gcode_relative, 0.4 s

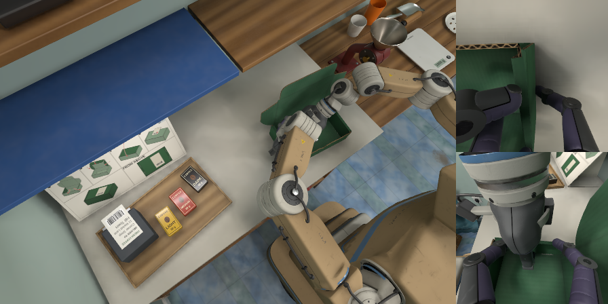R 482 74 936, 6 75 -65, 100 -8 0, 69, tips 0 -43 146, 0 43 146. L 485 81 867, 12 -15 -98, 12 98 -14, 4, tips 0 12 145, 0 -9 144. Base. Camera 249 485 1874, 31 -22 -93, -57 -82 0

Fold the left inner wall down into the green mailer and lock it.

T1 G91 G1 X-0.4 Y0.6 Z-2.1 A0.0 B0.0 C0.0 S72.0
T2 G91 G1 X0.5 Y-0.5 Z-0.8 A0.0 B0.0 C0.0 S0.5
T2 M100 (thumb) 0.0 4.0 1.8
T2 M100 (index) 0.0 -5.4 2.9
